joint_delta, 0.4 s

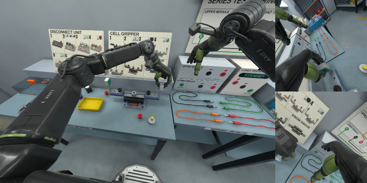R joints 96 41 -64 94 -112 96 -133, 554 -201 302, 0 0 -100, 100 0 0, 96, tips 15 -12 123, 21 106 124, 4 106 125, -13 107 122, -28 104 102. L joints 96 12 -87 66 115 -65 -36, 530 -67 188, -1 -1 -100, -5 100 -1, 20, tips 14 -29 124, 24 -63 126, 6 -65 125, -10 -43 56, -22 -41 51. Torso joints 409. Base. Camera 105 10 532, 71 11 -70, 15 -99 0

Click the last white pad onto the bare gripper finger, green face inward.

R500499500498500499499500t500500500 L495499499498498500498501t500502500i500498500m500498500r500500500l500500500 B500500500
